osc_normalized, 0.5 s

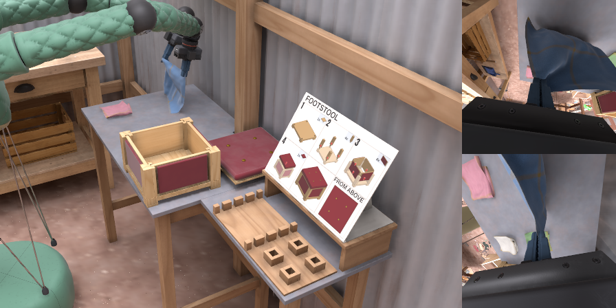R 908 -3 196, -24 0 -97, 97 -1 -24, 2. L 899 182 210, -53 0 -85, -1 -100 1, 2. Base. Camera 43 -1941 1103, 42 74 -53, 87 -49 1

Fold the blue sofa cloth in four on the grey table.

[0.006, -0.002, 0.014, 0.000, 0.000, 0.000, 1.00, 0.017, -0.002, 0.014, 0.006, -0.026, -0.001, 0.99, 0.000, 0.000, 0.000]
